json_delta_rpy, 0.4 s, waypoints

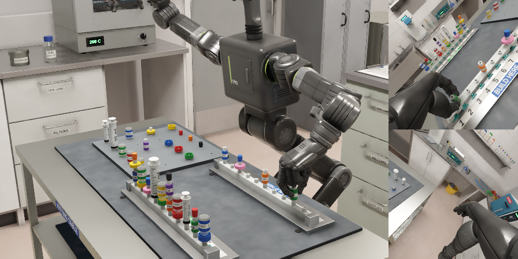R 369 -394 1273, 0 0 -100, 100 0 0, 96, tips 15 -12 123, 21 106 124, 4 106 125, -13 107 122, -28 104 102. L 426 709 935, 1 0 -100, -96 29 -1, 9, tips 16 -33 124, 24 -57 125, 6 -58 125, -10 -43 56, -22 -42 51. Base. Camera 1241 1654 1534, -46 -82 -33, -87 50 -2

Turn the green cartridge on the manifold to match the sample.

{"left": {"position": {"x": -0.1, "y": -0.5, "z": 0.5}, "rotation": {"roll": 0.3, "pitch": 0.2, "yaw": -5.3}, "grip": 0.00, "thumb": {"thumb_x": 1.5, "thumb_y": -15.6, "thumb_z": -5.0}, "index": {"index_x": -1.7, "index_y": 7.7, "index_z": -2.9}, "middle": {"middle_x": -0.8, "middle_y": 8.7, "middle_z": -3.8}, "ring": {"ring_x": -0.1, "ring_y": -0.3, "ring_z": -0.2}, "little": {"little_x": 0.7, "little_y": 0.9, "little_z": 0.8}}}
